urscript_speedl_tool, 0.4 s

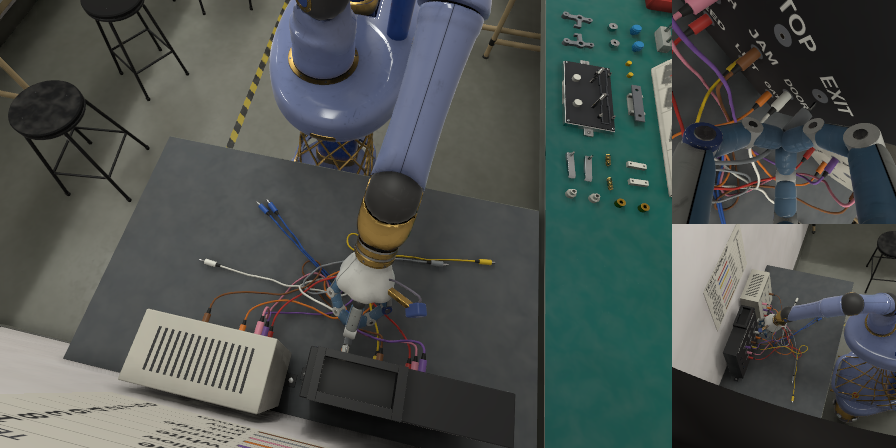R 39 642 92, -18 82 -54, -95 -29 -12, 0, tips 0 -8 133, 5 3 131, -7 6 134. Base. Camera 809, 2 92 39, 100 -2 0

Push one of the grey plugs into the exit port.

speedl(in_tool([0.016, 0.007, 0.014, -0.01, -0.01, 0.02]), a=5)
rq_move(255)
set_thumb([0.000, 0.000, 0.000])
set_index([0.000, 0.000, 0.000])
set_middle([0.000, 0.000, 0.000])
set_base([0.000, 0.000, 0.000])
